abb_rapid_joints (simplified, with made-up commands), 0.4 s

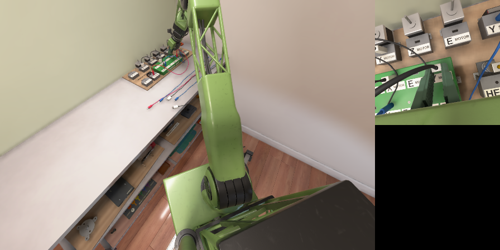R joints 9 49 80 38 35 -73, 1085 -66 59, 40 30 -87, 59 -81 -1, 17. Torso joints 543. Base. Head -20 55. Camera 8 171 632, 53 -19 -82, -34 -94 0
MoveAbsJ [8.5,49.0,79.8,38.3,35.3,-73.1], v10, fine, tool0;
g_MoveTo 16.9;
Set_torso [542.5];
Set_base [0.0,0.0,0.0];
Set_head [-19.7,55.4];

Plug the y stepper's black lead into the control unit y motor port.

MoveAbsJ [8.5,49.9,80.2,39.5,34.4,-74.5], v40, fine, tool0;
g_MoveTo 0.0;
Set_head [-19.6,55.4];
